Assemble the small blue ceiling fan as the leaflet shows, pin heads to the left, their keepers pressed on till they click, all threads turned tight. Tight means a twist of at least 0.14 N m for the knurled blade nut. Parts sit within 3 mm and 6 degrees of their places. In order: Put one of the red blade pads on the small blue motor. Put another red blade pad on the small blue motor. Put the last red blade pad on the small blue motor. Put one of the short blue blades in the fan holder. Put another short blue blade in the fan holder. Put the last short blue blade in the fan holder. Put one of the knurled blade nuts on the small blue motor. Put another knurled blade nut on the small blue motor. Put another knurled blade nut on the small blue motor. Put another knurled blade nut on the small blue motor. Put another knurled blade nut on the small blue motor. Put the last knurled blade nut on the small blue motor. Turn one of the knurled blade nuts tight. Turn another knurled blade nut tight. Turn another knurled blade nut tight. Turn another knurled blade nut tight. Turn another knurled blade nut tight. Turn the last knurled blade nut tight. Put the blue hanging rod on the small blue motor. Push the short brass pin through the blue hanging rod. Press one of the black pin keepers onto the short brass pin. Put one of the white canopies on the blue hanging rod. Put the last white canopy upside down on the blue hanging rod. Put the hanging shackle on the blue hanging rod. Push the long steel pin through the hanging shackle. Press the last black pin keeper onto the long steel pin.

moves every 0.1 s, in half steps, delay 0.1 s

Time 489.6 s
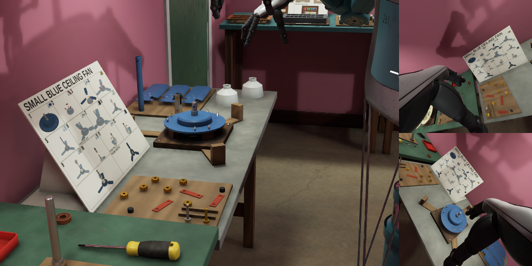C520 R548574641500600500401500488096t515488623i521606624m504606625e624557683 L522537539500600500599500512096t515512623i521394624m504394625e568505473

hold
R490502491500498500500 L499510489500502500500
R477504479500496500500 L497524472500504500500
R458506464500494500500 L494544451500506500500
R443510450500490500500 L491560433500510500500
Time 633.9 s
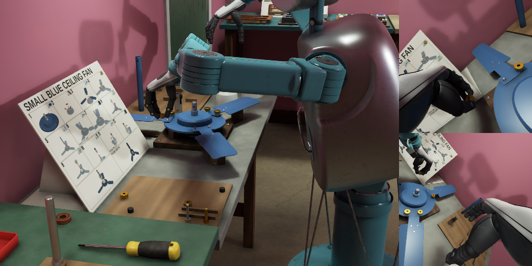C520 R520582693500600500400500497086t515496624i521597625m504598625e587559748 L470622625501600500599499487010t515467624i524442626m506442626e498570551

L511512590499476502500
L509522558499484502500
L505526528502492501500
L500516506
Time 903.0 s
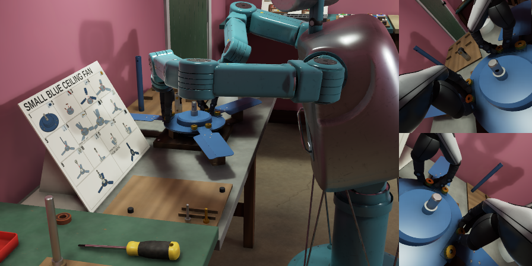C520 R504631660500600500423500564012t513532624i524560625m507559625e535567714 L472631641500600500514500401020t515471624i524436626m506436625e497577550

R500500500500476500500t500499500i500501500m500502500 L500500500500476500500
R502500501498458499500t501498500i500502500m500503500 L500500500500458500500
R500500500498436499500i500502500e539496554 L501500498500436500500
R500500500500424500500i500502500 L502500501500424500500
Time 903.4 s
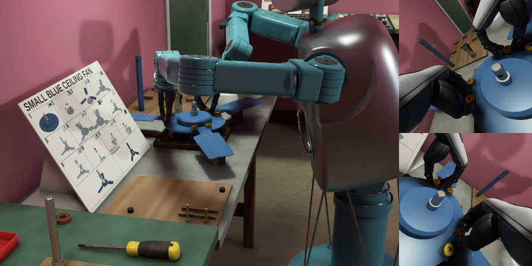C520 R504631660501600500410501543017t512530624i524561625m507562625e540567721 L472631641500600500538500407020t515471624i524436625m506436625e498571549

R502500501500420500500m500502500 L501500502500420500500
R500500500500418500500t501500500i500501500e558510563 L499500502500418500500
R499500502498418499500t502500500i500501500 L500500500500418500500
R499500502498440501500 L500500500502438501500
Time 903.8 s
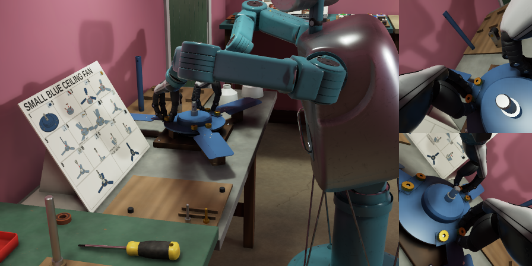C520 R504631660500600501401501485019t513529624i524563625m507564625e551569733 L472631641500600500583500444020t515471624i524436625m506436625e498567557

R499500502498472501500e521500516 L499500502502470501500
L500500500
hold
hold
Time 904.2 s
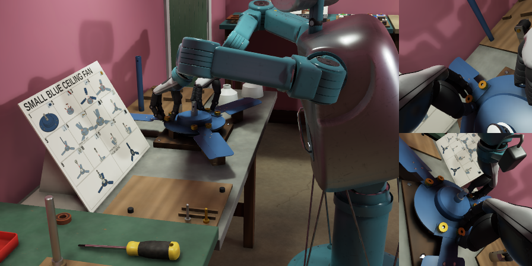C520 R504631660500600500406500466020t514529624i524564625m507564625e554569735 L472631641500600501593501462020t515471624i524436626m506436625e498567560

Rt501500500 L500500500
Rt501503500i500498500m500497500
Rt500504500i500496500m500495500
Rt500504500m500495500
Rt500501500i499500500m499500500
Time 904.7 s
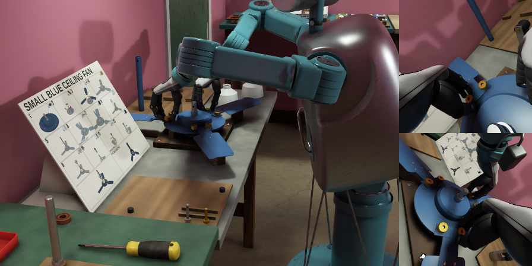C520 R504631660500600500406500466014t515531624i524561625m506561625e554569735 L472631641500600500593501462020t515471624i524436626m506436625e498567560

Rt501509497i499498499m499497498
Rt502519493i498493497m499493496
Rt502521492i498490497m500491496
R498500499500502500500t503523491i498489496m500491496
R498500499500504500500t503524490i498489496m500490495 L500502500498504499500
R498498499500508500500t503525490i498488496m500489496 L500500500498510499500
R498498499500520500500 L500500500500520500500
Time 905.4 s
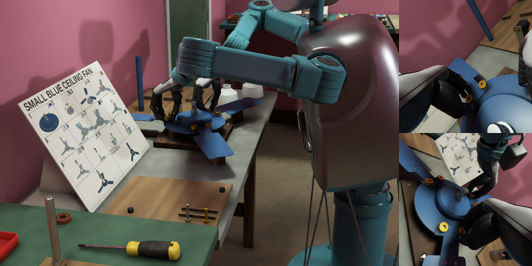C520 R504631660500600500405500468010t515534623i523560625m506559624e554569735 L472631641500600500592500460020t515471624i524436626m506436625e498567559

R498500499500544500500m499489495 L500500500500542500500
R498500499502564501500t503523491i498490496m499490495 L500502500501564498500
R498500499502576501500t505520493i498491497m499491496e445488444 L498500499501576498500e501512459
R498500501500582500500t507518494i499493497m500492496 L498500499500580500500
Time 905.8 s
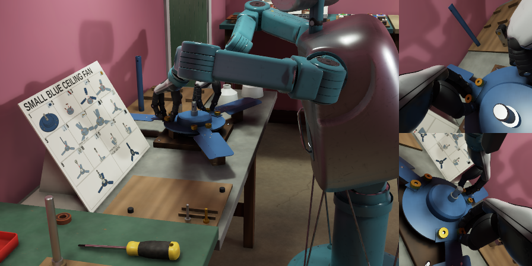C520 R504631660500600500400500503010t511534623i523559625m506559625e545568727 L472631641500600499572499431020t515471624i524436625m506436625e498569552

R499500502500582500500t509517495i499494498 L500500500502580501500
R499500498500580500500t509516495m500494497e450496431 L498500499502580501500
R499500498500564500500t510515495 L498500499502566501500
R499500498500534500500t512515496m499495498 L500500500500536500500
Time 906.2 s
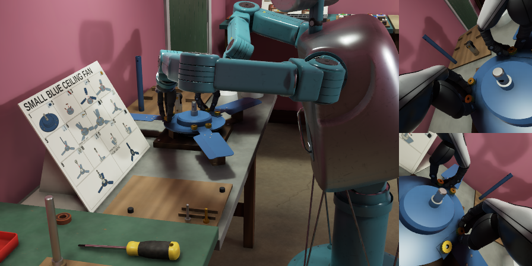C520 R504631660500600500418500557009t508535623i524559625m507558624e536567715 L472631641500600500523500403020t515471624i524436626m506436625e497576550

R500500500t513514496
hold
hold
Rt505508498i499496499m500497499 Lt500502500i500498500m500498500
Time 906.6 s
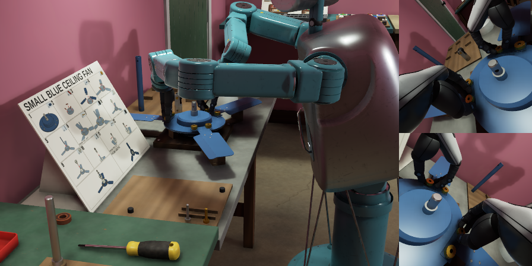C520 R504631660500600500423500564011t513534624i524560625m506559625e535567714 L472631641500600500513500401021t515471624i524435626m506435625e497577550

R500500500500502500500t500501500i500499500m500499500
Rt499499500i500501500m500501500
Rt500499500i500501500m500502500
Rt500498500i500502500m500502500
Rt500498500i500503500m500503500
Rt500496500i500504500m500503500
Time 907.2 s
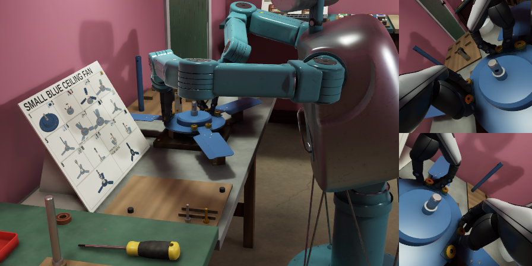C520 R504631660500600500424500565017t512531624i524562625m506562625e535567714 L472631641500600500513500401024t515473624i524434626m506434625e497577550

Rt501497500m500503500
Rt502498500m500503500
Rt503499500
R498490499i499501500 L500490500
R498472501e506478500 L501472498501498498500
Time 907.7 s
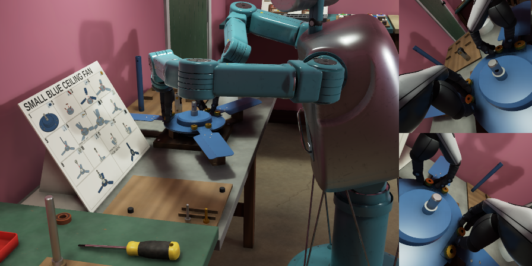C520 R504631660500600500424500565023t514528624i524566625m506566625e535567714 L472631641500600500513500401024t515473624i524434626m506434625e497577550

R494448507e517446498 L502454492500490492500
R484426512500498500500e526438505 L503446482498474477500
R476412519501496498500e531448516 L505446474495460465500
R471406523501494498500e530458518 L505450472494456459500
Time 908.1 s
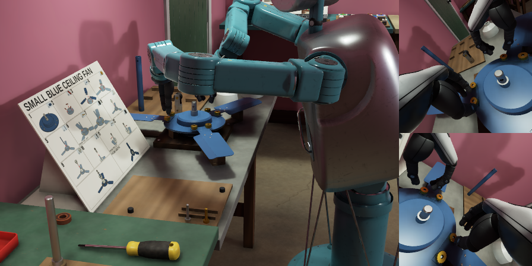C520 R501616662500600500423500564024t515527624i524566625m506566625e540556715 L473620638515599500530495405024t515473624i524434626m506434625e498571548

R469402525500494500500e531462515 L508458471497454458500
R469402523500494500500e528462510 L509468467499454458500
R466406526500494500500 L507482465501454457500
R458412534500494500500 L507494465505454458500
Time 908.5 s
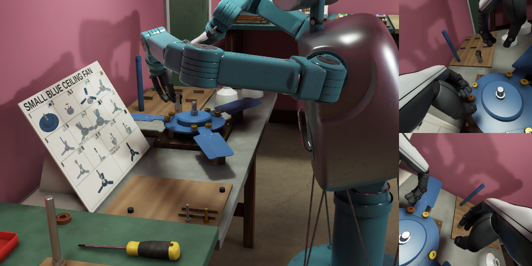C520 R495598666501600500420501561024t515527624i524566625m506566625e546548718 L476613632540591507554483418024t515473624i524434626m506434625e500568542

R445428543499492502500 L509498465507454458500
R432456552501488502500 L511502466509454459500
R421480562502486501500 L511504466511454459500
R417496565500486500500 L512504464513454460500
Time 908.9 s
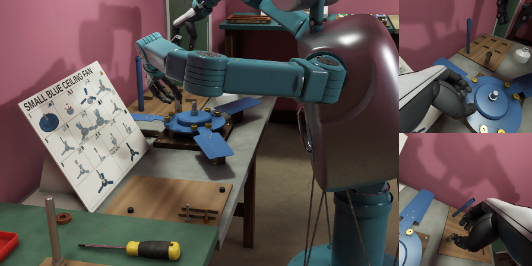C520 R480584678501600500416501554024t515527624i524566625m506566625e547549720 L479612625561572533573466441024t515473624i524434626m506434625e503572530

R415500564499486502500 L512504464515454460500
R417502565501486502500 L512504464519454461500
R417506565501486502500 L514502462520454462500
R417512565501486502500 L516502463522454462500e544514435
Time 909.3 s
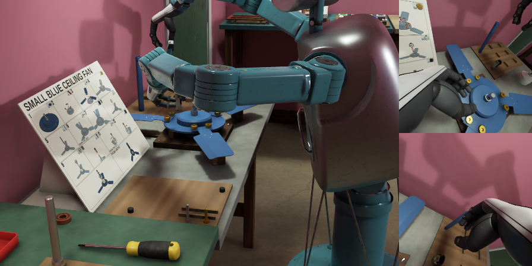C520 R462584692501600500410501544024t515527624i523566625m506566625e544554719 L482612618561547563578450462024t515473624i524434626m506434625e510577516

R420518561501488502500 L518500463524454465500
R425522555500488500500 L517496465525454467500
R441526542499490502500 L517494465527456468500
R465528524 L519492468529458470500
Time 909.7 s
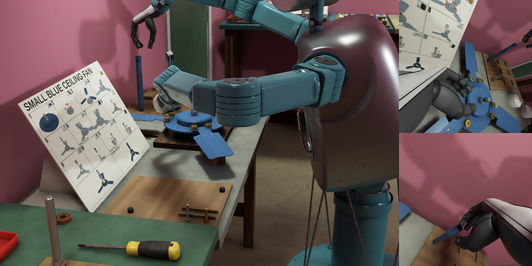C520 R448588703501600499407501537024t515527624i524566625m506566625e537559713 L485611613546523586575439476024t515473624i524434626m506434625e522580503

R485524510501498502500 L518492472525462476500
R495512503 L514492479518472480500
L507494487512482487500
L503498497
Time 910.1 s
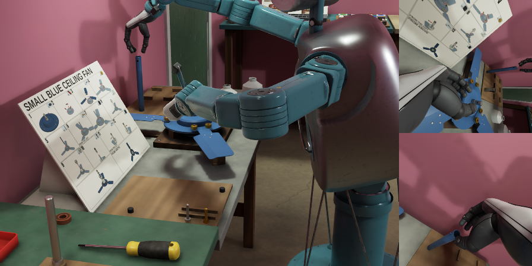C520 R444592705500600500407500536024t515527624i524566625m506566625e536561713 L487608608524501597569429483024t515473624i524434626m506434625e531581496

hold
hold
hold
R500510500t501497500i500502500m500503500
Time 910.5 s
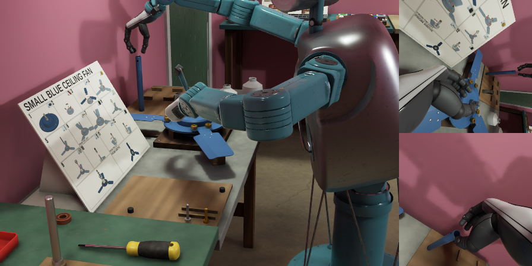C520 R444592705500600500407500536024t515527624i524566625m506566625e536561713 L487608608524500597569429483024t515473624i524434626m506434625e531581496

R500522500t501492500i500508500m500508500
R500528500
R500526500t500495500e500502506
R499526502e500504506
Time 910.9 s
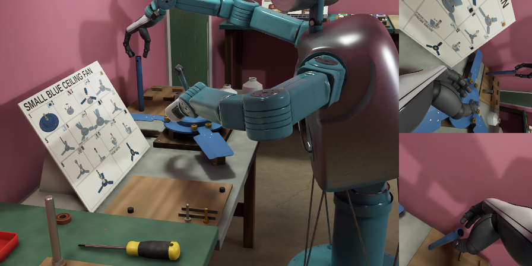C520 R444597705500600500407500536039t515520624i524574625m506574625e537563714 L487608608524500597569429483024t515473624i524434626m506434625e531581496

R500524500
R500518500
hold
hold
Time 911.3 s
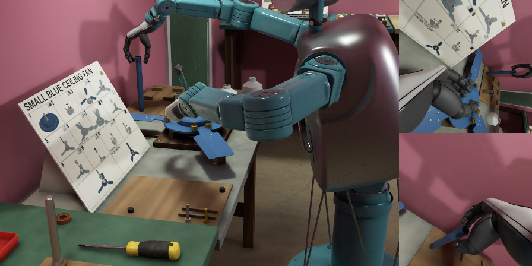C520 R444600705500600500407500536040t515519624i524574625m506574625e537565715 L487608608524500597569429483024t515473624i524434626m506434625e531581496

hold
Rt500503500i500497500m500498500
Rt500505500i500495500m500496500
Rt500505500i500495500m500496500
Rt500504500i500495500m500496500
Rt500504500i500495500m500496500
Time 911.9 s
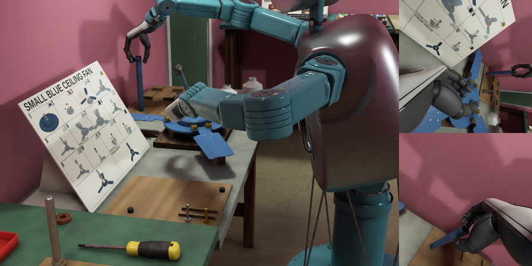C520 R444600705500600500407500536031t515524624i524569625m506570625e537565715 L487608608524500597569429483024t515473624i524434626m506434625e531581496

Rt500504500i500495500m500496500
Rt500504500i500495500m500496500
Rt500504500i500495500m500496500
Rt500504500i500495500m500496500
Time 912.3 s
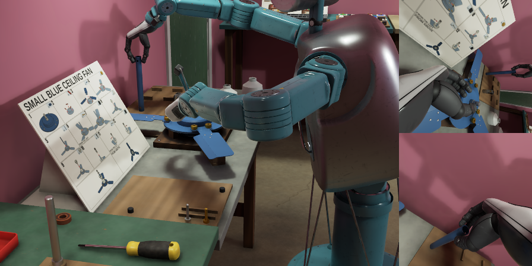C520 R444600705500600500407500536020t516529624i524563625m506565625e537565715 L487608608524500597569429483024t515473624i524434626m506434625e531581496

Rt500504500i500495500m500496500
Rt500499500i500499500m500496500
Rm501496501
Rm501496500
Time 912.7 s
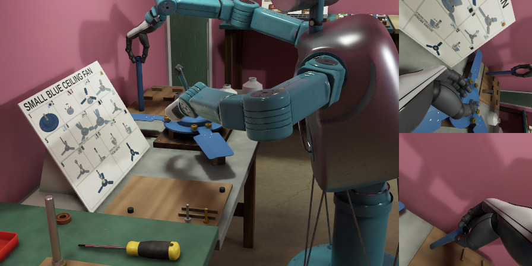C520 R444600705500600500407500536016t515529625i524560626m506560625e537565715 L487608608524500597569429483024t515473624i524434626m506434625e531581496

Rt500503500i500498500m500500499
Rt501512497i499494498m499497498
Rt501521494i498490497m499493497
Rm500492497
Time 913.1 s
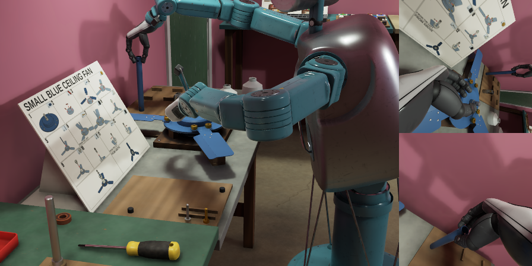C520 R444600705500600500407500536013t516531624i524559626m506559625e537565715 L487608608524500597569429483024t515473624i524434626m506434625e531581496

R500498500i498489496m500492496
R500494500
R498488499
R500480500t502518494
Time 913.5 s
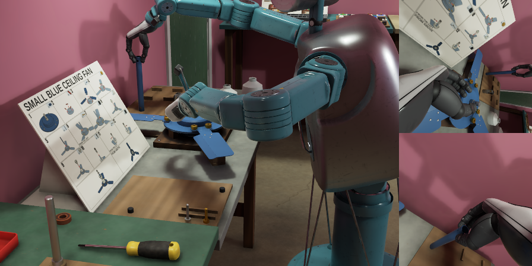C520 R444600705500600500407500536012t515532624i524559626m506558625e537564715 L487608608524500597569429483024t515473624i524434626m506434625e531581496

R500468500
R500458500
R500458500t503521493i498488496m499491496
R500464500t503523491i498487495m499490495
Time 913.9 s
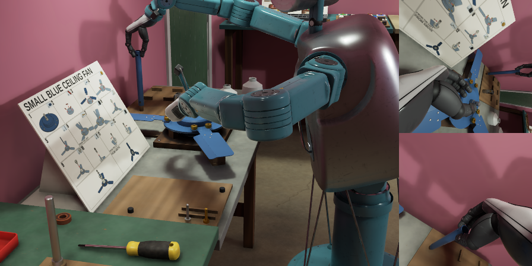C520 R444593705500600500407500536012t515532624i524559626m506558625e536561713 L487608608524500597569429483024t515473624i524434626m506434625e531581496

R500478500t503525490i497486495m499489495
hold
Ri497485494
hold
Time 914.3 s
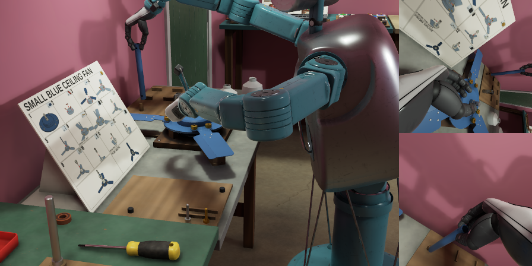C520 R444589705500600500407500536010t515533624i524560626m505558625e536560711 L487608608524500597569429483024t515473624i524434626m506434625e531581496

R501498498
R506486491
R516476479
R535472455
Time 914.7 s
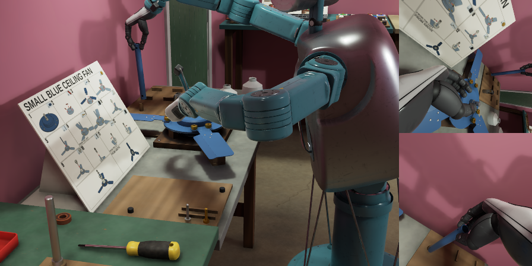C520 R445587704500600500407500536010t515534624i525559626m505558625e537558712 L487608608524500597569429483024t515473624i524434626m506434625e531581496

R550476435499500502500e524476525
R559476425e525470521
R563478419
R564478416500498500500
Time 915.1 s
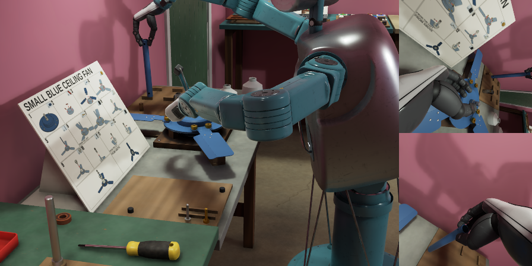C520 R456582690498600500407498536010t515534624i525559626m505558625e542553716 L487608608524500597569429483024t515473624i524434626m506434625e531581496

R564476416499498502500
R564474416
R564474416498500501500
R564476416t504523491i496484493e505464474
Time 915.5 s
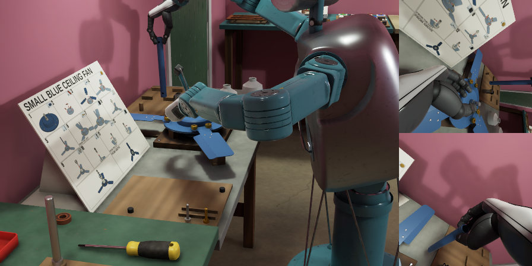C520 R471576670496600500406497535010t515534624i525559626m505558625e544548715 L487608608524500597569429483024t515473624i524434626m506434625e531581496

R563476418500500500500
R563476418499498502500
R561476417
R558478422
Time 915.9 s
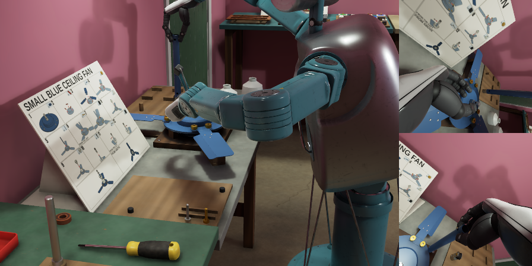C520 R485572653495600499406495534010t515533624i526558625m505558625e544541708 L487608608524500597569429483024t515473624i524434626m506434625e531581496

R551482433500500500500
R535492453
R520502472
R509504488 L500500500
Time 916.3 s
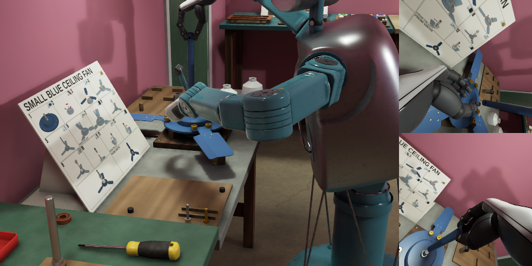C520 R493569642494600499406495535010t515533624i526558625m505558625e544538701 L487608608524500597569429483024t515473624i524434626m506434625e531581496

hold
hold
hold
hold
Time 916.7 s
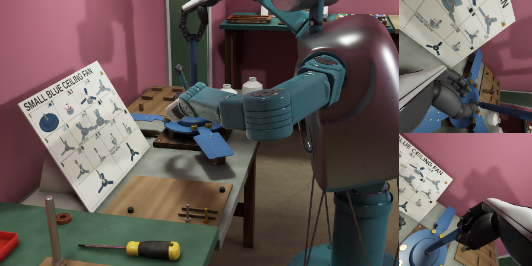C520 R494570641495600499406495534010t515533624i526558625m505558625e544538701 L487608608524500597569429483024t515473624i524434626m506434625e531581496

Rt505523491i495484493
R500502500500504500500
R498504499502510501500
R498508499504512499500
R500512500504508499500e501494490
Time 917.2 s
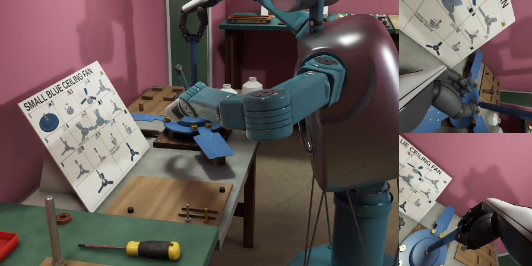C520 R493571642494600500408495539010t517533624i525559626m505557624e543537699 L487608608524500597569429483024t515473624i524434626m506434625e531581496

R500514500502504501500
R500514500t501524491i496482493m501492496
R500518500
R500522500
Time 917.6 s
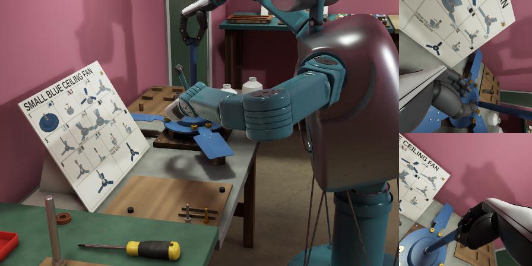C520 R493574642495600502409494541010t517533624i525560626m506557625e543538699 L487608608524500597569429483024t515473624i524434626m506434625e531581496

R500524500
R500524500
R500518500
hold
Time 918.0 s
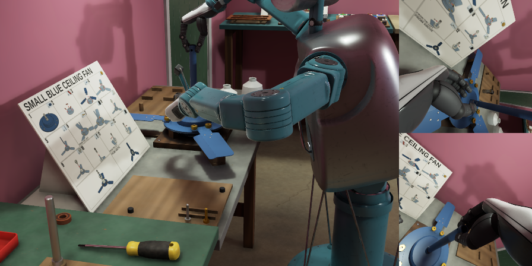C520 R493579642495600502409494541011t516533624i525559626m506557625e542540700 L487608608524500597569429483024t515473624i524434626m506434625e531581496

hold
R500502500
hold
Rt501513496i498491497m500495498
Rt500501500i500499500m500499500
Rt500499500i500501500m500501500
Rt500499500i500502500m500502500
Rt500499500i499502500m500502500
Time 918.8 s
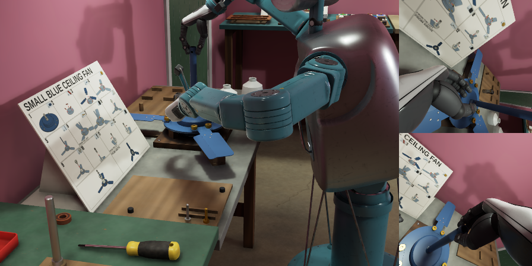C520 R493579642495600502409494541015t516530625i525561626m507559625e542540700 L487608608524500597569429483024t515473624i524434626m506434625e531581496

Rt500498500i499502500m500503500
Rt499492500i500509499m500510500
Rt499489500i499512499m500513500
Rt499493499i499508499m500509500
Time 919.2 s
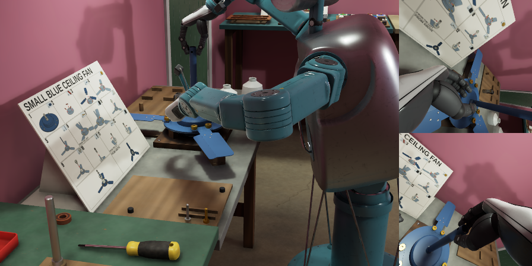C520 R493580642495600502409494541026t516526625i525567626m507566625e542540700 L487608608524500597569429483024t515473624i524434626m506434625e531581496

Rt500498500i499503500
hold
hold
R500492500 L500490500
R500476500 L499472498
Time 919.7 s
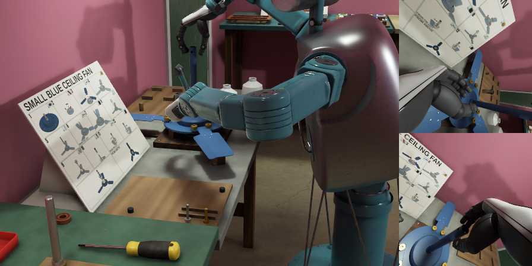C520 R493579642495600502409494541036t515521625i524573625m507572625e542540700 L487608608524500597569429483024t515473624i524434626m506434625e531581496

R500458500 L485464488500502500500
R500448500 L460466471500508500500
R500450500 L440470455500514500500
R500460500e513480491 L428472446500516500500
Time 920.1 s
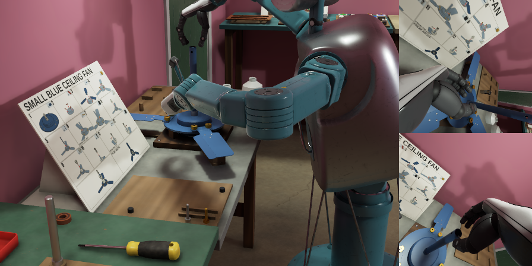C520 R493570642495600502409494541036t515521625i524572625m507572625e544536698 L482601603527500596568429481024t515473624i524434626m506434625e531581496

R500474500 L421474440500516500500
L419474439500518500500
L424478443500518500500e458492532
L431480449500514500500e457496536
